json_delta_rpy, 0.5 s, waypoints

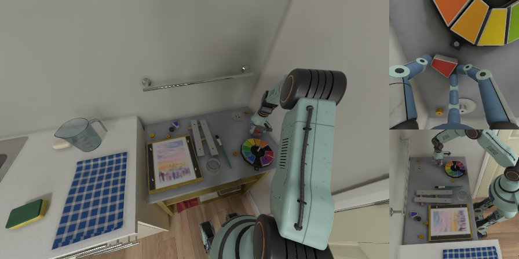R 475 -309 26, 0 0 -100, 50 86 0, 40, tips 0 -56 147, 12 7 146, -12 6 147. Base. Camera 46 191 700, 61 -16 -78, -25 -97 0

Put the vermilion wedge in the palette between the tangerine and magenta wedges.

{"arm": {"position": {"x": -0.1, "y": 0.0, "z": -0.3}, "grip": 0.14, "thumb": {"thumb_x": 0.0, "thumb_y": 15.6, "thumb_z": -1.0}, "index": {"index_x": 0.0, "index_y": -1.0, "index_z": 0.1}, "middle": {"middle_x": 0.6, "middle_y": -0.4, "middle_z": 0.4}}, "base": {"forward": 0.1, "left": 0.0, "turn_left": 0.0}}
